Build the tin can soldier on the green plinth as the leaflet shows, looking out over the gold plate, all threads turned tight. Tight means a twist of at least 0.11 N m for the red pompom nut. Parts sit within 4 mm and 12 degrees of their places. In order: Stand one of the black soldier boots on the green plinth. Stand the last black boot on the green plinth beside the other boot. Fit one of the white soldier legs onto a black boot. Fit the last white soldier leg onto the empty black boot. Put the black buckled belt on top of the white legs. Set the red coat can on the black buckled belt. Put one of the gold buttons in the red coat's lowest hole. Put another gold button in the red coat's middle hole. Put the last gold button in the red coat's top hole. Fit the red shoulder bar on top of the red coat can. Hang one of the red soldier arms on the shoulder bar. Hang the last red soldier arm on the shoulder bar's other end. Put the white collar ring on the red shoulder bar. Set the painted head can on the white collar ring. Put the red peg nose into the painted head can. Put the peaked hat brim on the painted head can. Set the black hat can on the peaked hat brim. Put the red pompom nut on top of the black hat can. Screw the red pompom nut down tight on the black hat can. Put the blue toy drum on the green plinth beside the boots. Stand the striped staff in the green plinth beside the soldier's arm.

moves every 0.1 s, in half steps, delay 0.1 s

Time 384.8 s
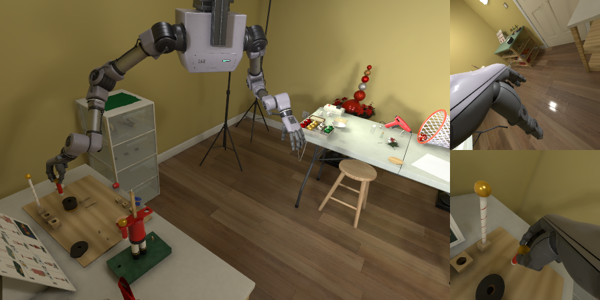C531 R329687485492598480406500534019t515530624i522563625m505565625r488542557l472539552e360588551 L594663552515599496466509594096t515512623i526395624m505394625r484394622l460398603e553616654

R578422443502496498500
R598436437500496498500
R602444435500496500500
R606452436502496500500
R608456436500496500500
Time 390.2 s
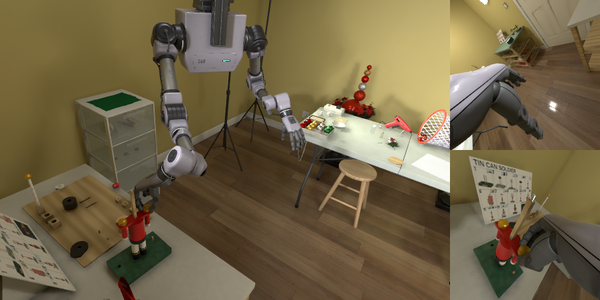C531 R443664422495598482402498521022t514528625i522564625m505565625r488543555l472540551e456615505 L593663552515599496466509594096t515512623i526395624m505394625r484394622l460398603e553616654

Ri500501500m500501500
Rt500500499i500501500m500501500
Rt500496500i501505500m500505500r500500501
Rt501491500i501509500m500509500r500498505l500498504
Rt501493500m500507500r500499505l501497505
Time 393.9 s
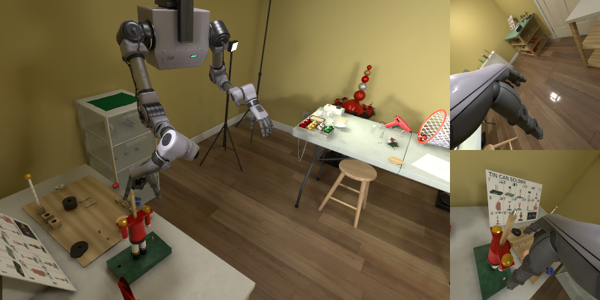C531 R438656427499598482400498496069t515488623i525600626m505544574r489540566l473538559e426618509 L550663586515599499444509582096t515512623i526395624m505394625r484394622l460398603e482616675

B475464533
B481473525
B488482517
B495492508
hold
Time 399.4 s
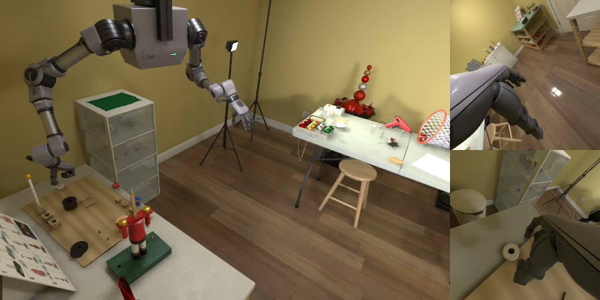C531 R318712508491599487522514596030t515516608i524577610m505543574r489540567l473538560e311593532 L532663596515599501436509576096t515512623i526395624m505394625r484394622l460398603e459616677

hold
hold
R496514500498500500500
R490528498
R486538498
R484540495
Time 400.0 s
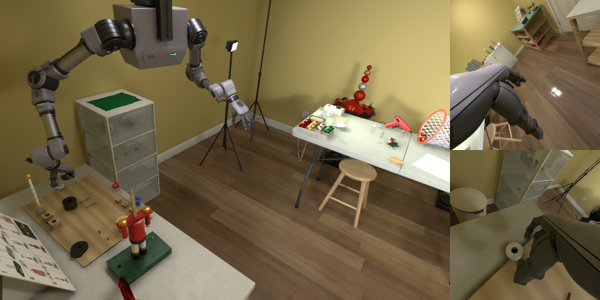C531 R317716508491599487522515596030t515516608i524577610m505543574r489540567l473538560e312596533 L532663596515599501436509576096t515512623i526395624m505394625r484394622l460398603e459616677

R488534498
R492524500500500500500
R494512500
hold
hold
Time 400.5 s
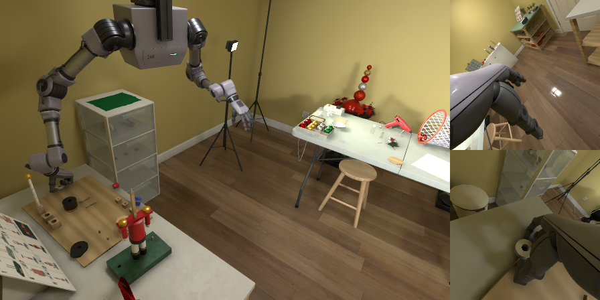C531 R314722507491599487523515596030t515516608i524577610m505543574r489540567l473538560e319605534 L532663596515599501436509576096t515512623i526395624m505394625r484394622l460398603e459616677

Rt500501500i500499500
Rt500505500i500495500
hold
Rt500505500i500495500
Rt500504500i500495500
Rt500501500i500499500
Rt500501499i500497498m500500499r500500499l500500499
Rt501504498i500495497m500500497r500500497l500500497
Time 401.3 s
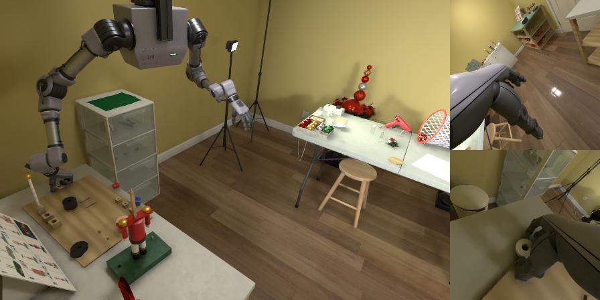C531 R314722507491599487523515596022t515521609i523572610m505543574r489540567l473538560e319605534 L532663596515599501436509576096t515512623i526395624m505394625r484394622l460398603e459616677

Rt501507498i500493497
Rm500500497r500500497l500500497
Rt500507499i499493498m500500497r500500497l500500498
Rm500500497r500500497l500500498
Rt501507499m500500497r500500497l500500498
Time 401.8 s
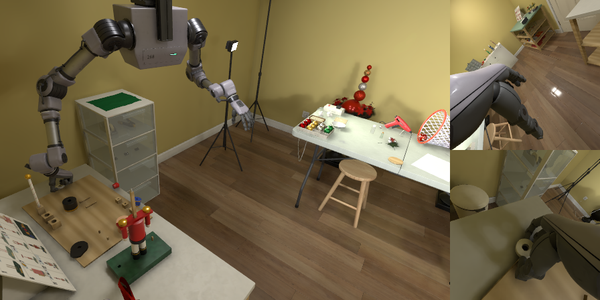C531 R314722507491599487523515596020t515521608i523570609m505544569r489540562l473538556e319605534 L532663596515599501436509576096t515512623i526395624m505394625r484394622l460398603e459616677

R500498500m500500497r500500497l500500498
R500482500
R504466494500502500500m500500497r500501498l500501498
R529458471502512500500
R562456442504524498500
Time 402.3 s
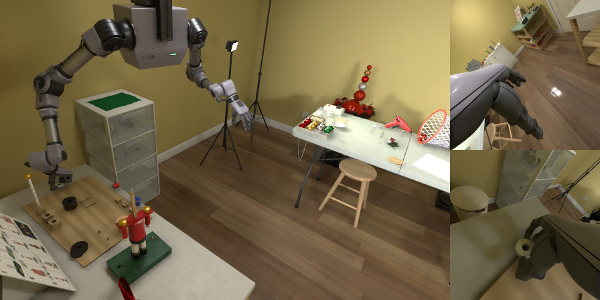C531 R315718507490599487524515596020t515521608i523570609m505544565r488541558l473538553e315599532 L532663596515599501436509576096t515512623i526395624m505394625r484394622l460398603e459616677

R581452425506530498500m500501498r500501499l500501499
R585448423508534500500
R585444425508536500500
R587440425506536498500r500501499l500501499
R585438427506536498500
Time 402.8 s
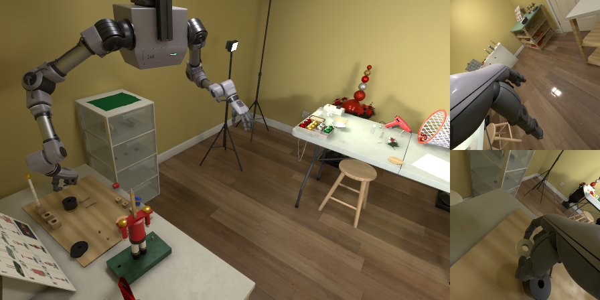C531 R337703487488599496552510585021t515521608i523570609m505545563r488542557l472539551e316593516 L532663596515599501436509576096t515512623i526395624m505394625r484394622l460398603e459616677

R584438429506536498500
R586436429508536498500
R584436431508536498500
R584434431506536498500
R584434431506538498500
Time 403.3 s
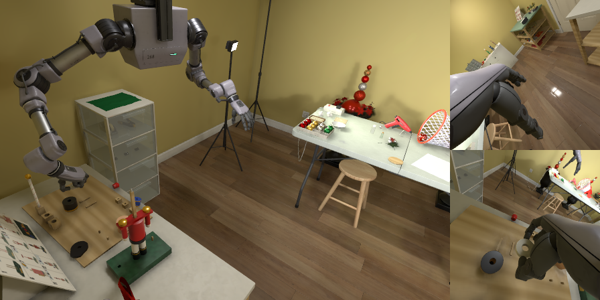C531 R360686468489599506577505563021t515522608i523570609m505545563r488543556l472540551e321589503 L532663596515599501436509576096t515512623i526395624m505394625r484394622l460398603e459616677

R584434433508538498500
R584434433508538498500
R584434433506538500500
R584434435506538500500
R586434435508540498500
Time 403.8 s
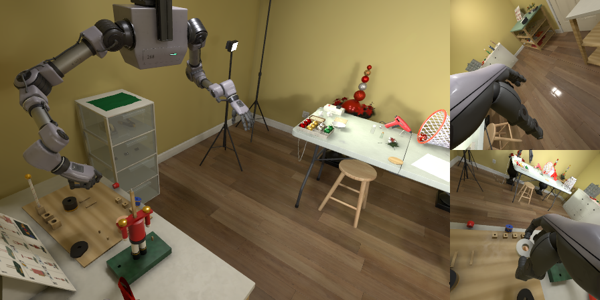C531 R384667450493598516595501532021t515522608i523570609m505545563r488543556l472540551e329591495 L532663596515599501436509576096t515512623i526395624m505394625r484394622l460398603e459616677

R584436435508540498500
R584436437506540500500
R588434435506542500500
R586438437508540498500
R588438437508542498500t502508498i499493499
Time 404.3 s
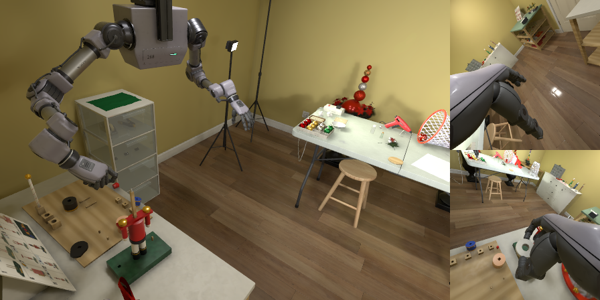C531 R407649432501597525600500494021t515522608i523570609m505545563r488543556l472540551e345599488 L532663596515599501436509576096t515512623i526395624m505394625r484394622l460398603e459616677

R590440439508546500500
R590444441508548500500
R584458447508546500500
R571474458506542500500
R545500478504528500500
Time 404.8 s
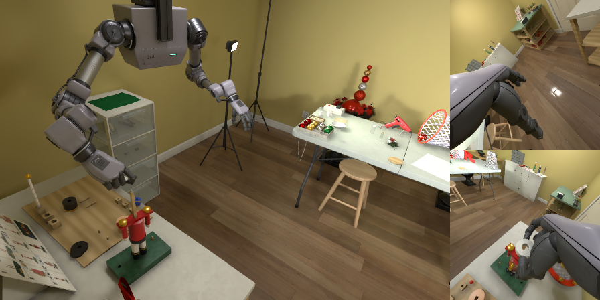C531 R431634416514594530589502454021t515522608i523570610m505545563r488543556l472540551e368604482 L532663596515599501436509576096t515512623i526395624m505394625r484394622l460398603e459616677

R520516491500514500500
R506516498
R500508500
hold
hold
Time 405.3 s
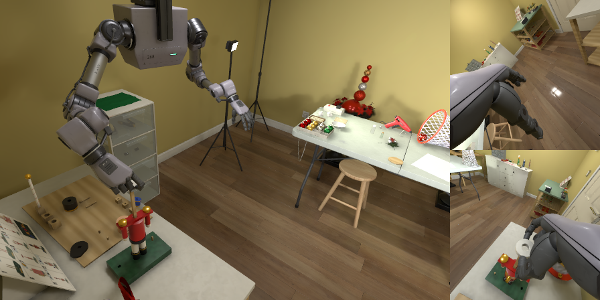C531 R436636414516594529584502446021t515522608i523570610m505545563r488543556l472540551e371606483 L532663596515599501436509576096t515512623i526395624m505394625r484394622l460398603e459616677

hold
hold
R500502500502500500500
R500504502
R500506502502500500500
R498506502
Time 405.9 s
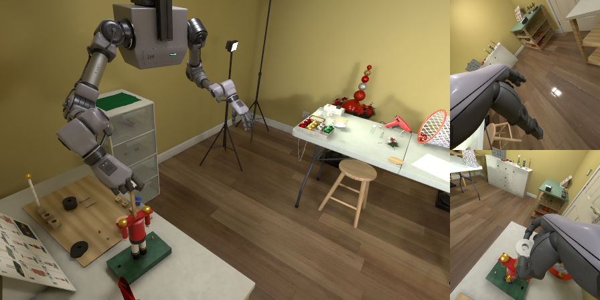C531 R436637415516594530584503446021t515522608i523570610m505545563r488543556l472540551e371606483 L532663596515599501436509576096t515512623i526395624m505394625r484394622l460398603e459616677

R500508502
R500510500
R500510500
R500510500
R500510500
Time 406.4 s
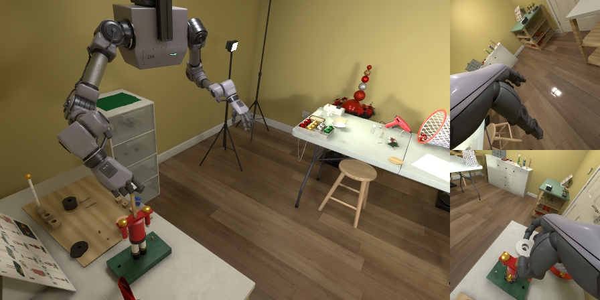C531 R435639415516594530584503446021t515522608i523570610m505545563r488543556l472540551e371607484 L532663596515599501436509576096t515512623i526395624m505394625r484394622l460398603e459616677

R500510500
R500508498
R500508500
R500508500
R500510500
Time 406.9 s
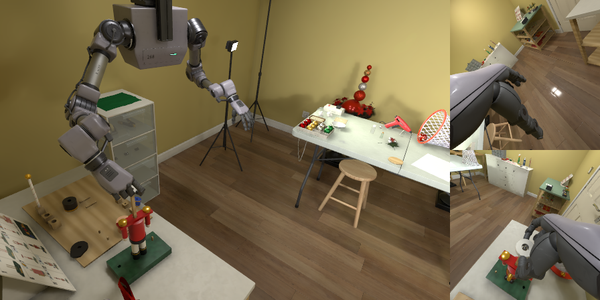C531 R436642415516594530584503446021t515522608i523570610m505545563r488543556l472540551e372607484 L532663596515599501436509576096t515512623i526395624m505394625r484394622l460398603e459616677

R500506500
hold
hold
R500522500
R500546500
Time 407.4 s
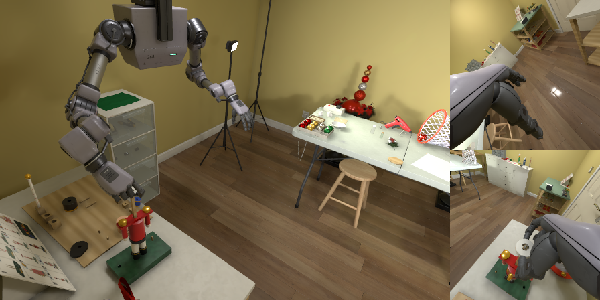C531 R435645415516594530584503446021t515522608i523570610m505545563r488543556l472540551e373608485 L532663596515599501436509576096t515512623i526395624m505394625r484394622l460398603e459616677

R500564502
R500572500
R500574500
R500568500
R500554500
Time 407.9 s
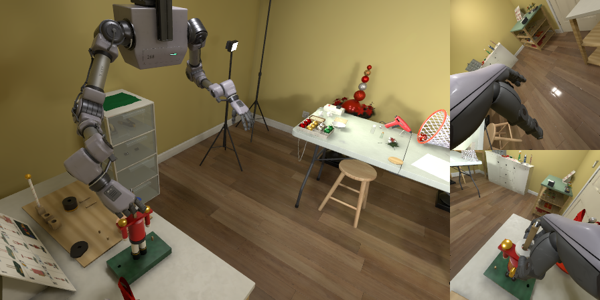C531 R435662415516594531584503446021t515522608i523570610m505545563r488543556l472540551e377611487 L532663596515599501436509576096t515512623i526395624m505394625r484394622l460398603e459616677

R500536500500500502500
R500518498
hold
R500500500
hold
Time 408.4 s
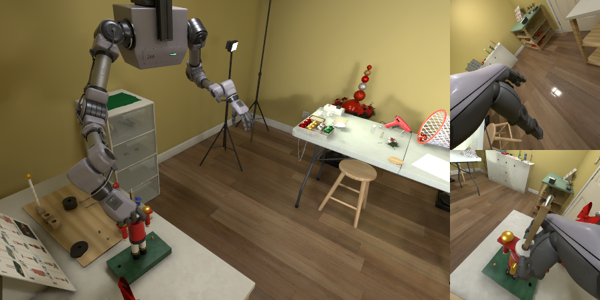C531 R436669415516594531584504446021t515522608i523570610m505545563r488543556l472540551e381611487 L532663596515599501436509576096t515512623i526395624m505394625r484394622l460398603e459616677

hold
Rt501504499i500496499
Rt500501500i500499500
Rt500499500i500501500
hold
Rt500499500i500501500
Rt500499500i500501500
Rt500495501i500504500
Rt500492503i501508502m500499505r500498504l500498504
Rt500495502i500506501m500498507r500497506l500499504
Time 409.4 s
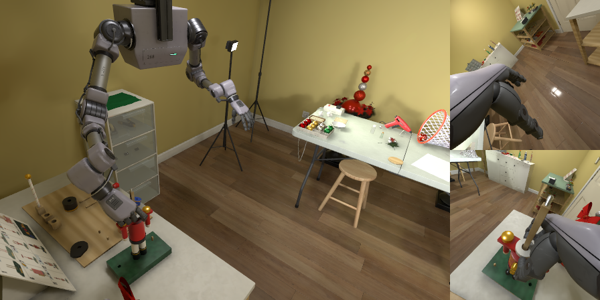C531 R435669415516594531584504446025t515519609i523574610m505545563r488543556l472540551e381611487 L532663596515599501436509576096t515512623i526395624m505394625r484394622l460398603e459616677

Ri500502501m500499509r500498507l500499505
R498494496m500500506r500500506l500499505
R492482488m500501504
R489470480r500500502l500499503
R487464478
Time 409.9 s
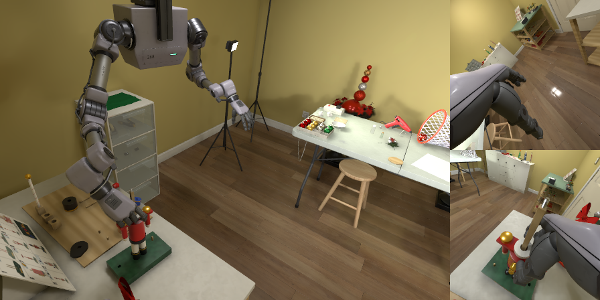C531 R435667414516594531584504446032t515514611i524579612m505543573r489540565l473538558e380610486 L532663596515599501436509576096t515512623i526395624m505394625r484394622l460398603e459616677

R489468482m500500501
R494484490
R498496498
hold
hold
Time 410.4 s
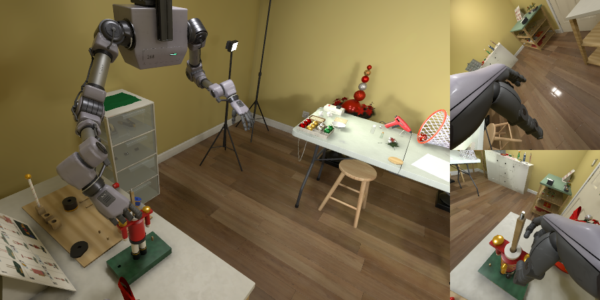C531 R433661410516594531584504446032t515514611i524579612m505543574r489540566l473537560e379607483 L532663596515599501436509576096t515512623i526395624m505394625r484394622l460398603e459616677

Ri500501501
Rt500497505i500506507m500500509
Rt500488512i501516513m500511532
Rt500479512i502520511m500540547
Rt500479506i501514505m500553538
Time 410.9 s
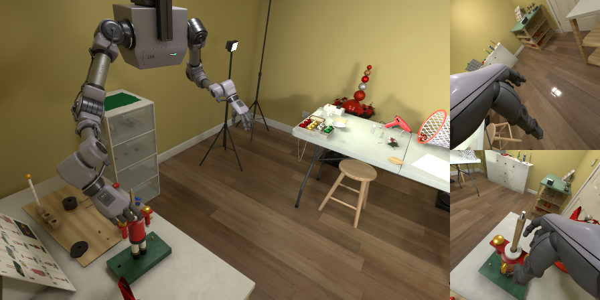C531 R432661410516594531584504446060t515501623i525597625m505556609r489540566l473537560e379607483 L532663596515599501436509576096t515512623i526395624m505394625r484394622l460398603e459616677

Rm500544516
Ri500504499m500528502
Rm500513499
hold
R492498496500504500500t500502501i500497501m500495500
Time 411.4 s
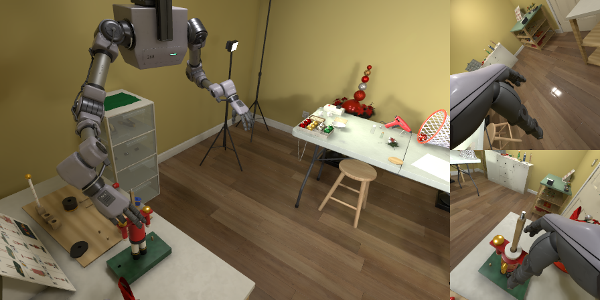C531 R432661410516594531584504446096t515488623i526605625m505606625r489540566l473537560e379607483 L532663596515599501436509576096t515512623i526395624m505394625r484394622l460398603e459616677

R474490489500514500500t500506501i499492501m500491500
R456486487500530502500t500509501i499490501m500488500
R442486492500544502500t500511501i499490500m500489500
R438494500500554502500t500510500i499491499m500495500
R444502508498556502500t500506499i500497500m500495500
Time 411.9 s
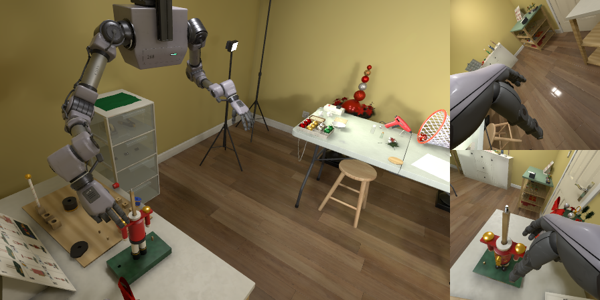C531 R421658408523594524563505422074t515502626i524590626m505591625r489540566l473537560e363610489 L532663596515599501436509576096t515512623i526395624m505394625r484394622l460398603e459616678

R455508514498554502500t500504499i500497500
R461514521500554502500t500501500m500497500
R465518527500556502500i500501500m500499500
R467522531500558502500t500505500i500499500m500497500r500500499l500500499
R471526535500560502500t500501500m500499500r500500501l500501500
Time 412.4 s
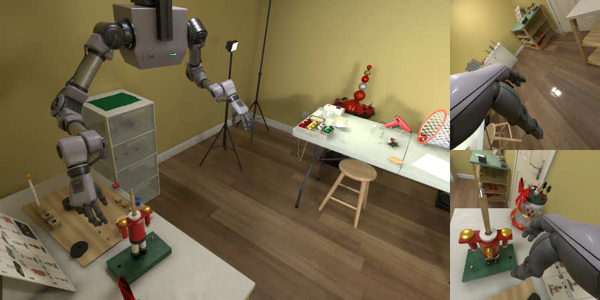C531 R411661412529595511521505402069t515504625i524589626m505588625r489540566l473537560e350613500 L532663596515599501436509576096t515512623i526395624m505394625r484394622l460398603e459616677

R473530539500562502500t500501500i500499500m500498500r500500501
R474536545500566502500m500501500l500500501
R478542549500568502500
R484546553500570504500
R488548558500570504500
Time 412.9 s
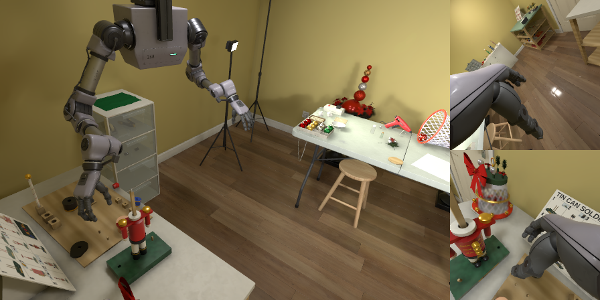C531 R403672425528596490455504411066t515506625i524588626m505587625r489540566l473538560e355626520 L532663596515599501436509576096t515512623i526395624m505394625r484394622l460398603e459616677

R494550560500568504500
R500556566500570504500
R508562570500568504500
R515570577502568504500
R525568577502562504500
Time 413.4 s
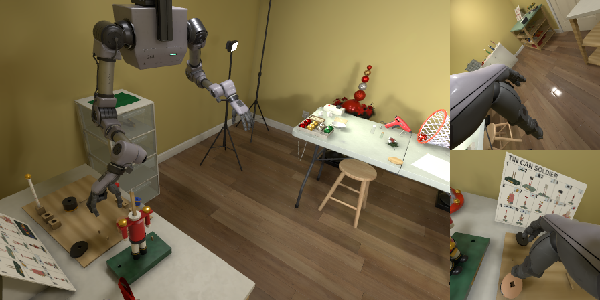C531 R403685441515596477413502450066t515506625i524588626m505587625r489540566l473538560e371633533 L532663596515599501436509576096t515512623i526395624m505394625r484394622l460398603e459616677

R536564573500554504500
R532556557500538502500
R519544527502520500500
R508530506502508500500
R504514498
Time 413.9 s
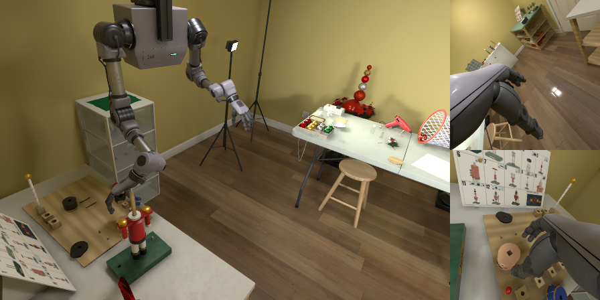C531 R409701454504596473401500485066t515506625i524588626m505587625r489540566l473538560e390635538 L532663596515599501436509576096t515512623i526395624m505394625r484394622l460398603e459616677

hold
hold
hold
R500512494
R502526486502502500500
R505532480
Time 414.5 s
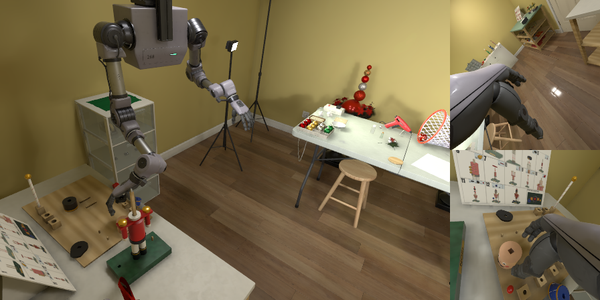C531 R409702454504596474401500485066t515506625i524588626m505587625r489540566l473538560e391634537 L532663596515599501436509576096t515512623i526395624m505394625r484394622l460398603e459616677

R505534478
R503530482
R502522486
R500512492
hold
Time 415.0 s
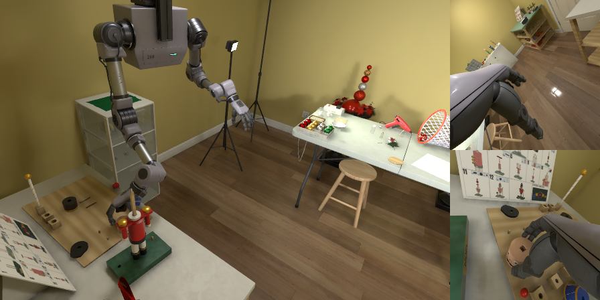C531 R410711449504597474401500486066t515506625i524588626m505587625r489540566l473538560e396632529 L532663596515599501436509576096t515512623i526395624m505394625r484394622l460398603e459616677

hold
Rm500498500
Rt500503500i500496500m500495500
Rm500495500
Rt500503500m500495500
Rt500503500i500496500m500495500
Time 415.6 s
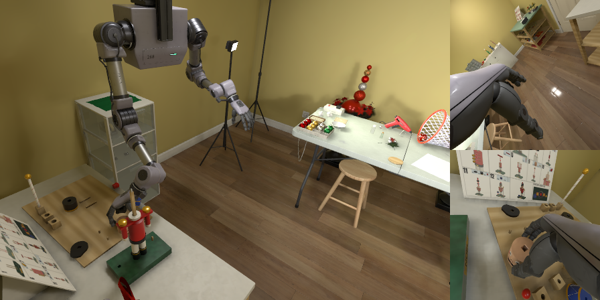C531 R410711449504597474401500486060t515509625i524584626m505583625r489540566l473538560e396633529 L532663596515599501436509576096t515512623i526395624m505394625r484394622l460398603e459616677

Rt500503500i500496500m500495500
Rt500503500i500496500m500495500
Rt500504500i500495500m500495500
Rt500499500i500495500m500499500
Ri500495500
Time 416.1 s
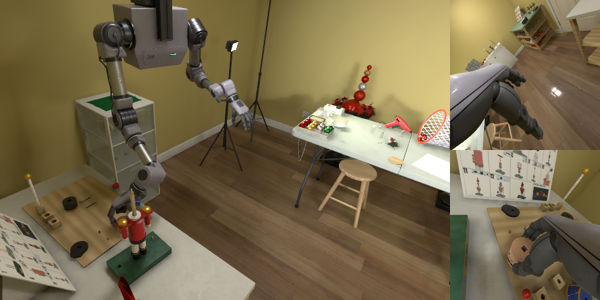C531 R410711449504597474401500486051t515512625i523579626m505577626r489540566l473538560e396633529 L532663596515599501436509576096t515512623i526395624m505394625r484394622l460398603e459616677

Ri499494500
Rt500506499i500497499m500497499r500500499l500500499
Rt501518498i500493499m500492498r500500497l500500498
Rt502529495i499489497m500487496l500500497
Rt502530494i499486497m500486496r500500497
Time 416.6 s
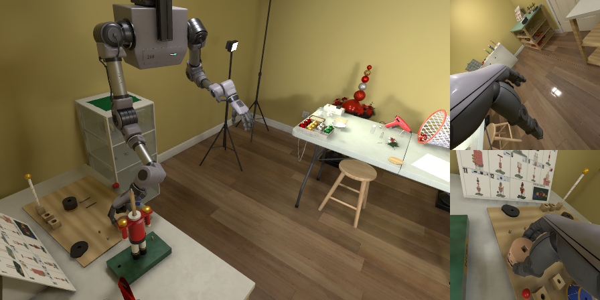C531 R410711449504597474401500486047t515513624i523575625m505575625r489540564l473538558e396633529 L532663596515599501436509576096t515512623i526395624m505394625r484394622l460398603e459616677

Rt502530494i499484497m500484496r500500497l500500498
Rr500500497l500500498
Rr500500497l500500498
Rt503531493r500501497l500500498
R500496500
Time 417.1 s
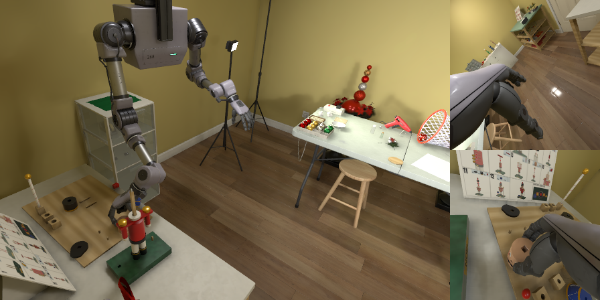C531 R410711449504597474401500486046t515513624i523574626m505574625r489540559l473538555e396633529 L532663596515599501436509576096t515512623i526395624m505394625r484394622l460398603e459616677

R500480500r500501498l500501498
R500460500500498500500
R502430498500486500500m500485495r500501498l500501498
R502402496500474500500
R502384492500462500500
